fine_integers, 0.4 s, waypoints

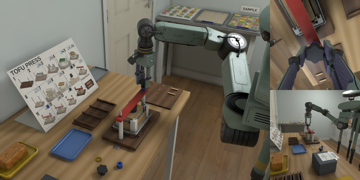R 657 -160 180, 0 0 -100, 91 -42 0, 35. Base. Camera 235 795 802, 37 -76 -54, -89 -45 1
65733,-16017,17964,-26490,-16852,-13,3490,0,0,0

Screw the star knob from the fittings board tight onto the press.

65675,-16027,17965,-31213,-3445,-27,2700,27,24,-7
